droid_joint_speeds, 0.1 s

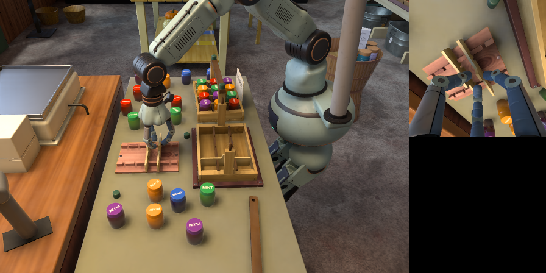R joints -28 39 81 -5 53 -89, 500 278 70, 0 0 -100, -50 86 0, 25, tips 0 -21 147, 17 10 147, -18 10 147. Torso joints 268. Base. Camera 388 1062 715, -4 -78 -63, -100 4 1

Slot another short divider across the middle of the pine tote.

[0.00, 0.08, 0.02, -0.01, -0.10, 0.01, 0.82, 0.000, 0.000, 0.000, 0.000, 0.000, 0.000, 0.000, 0.000, 0.000, 0.000, 0.000, 0.000, 0.00]
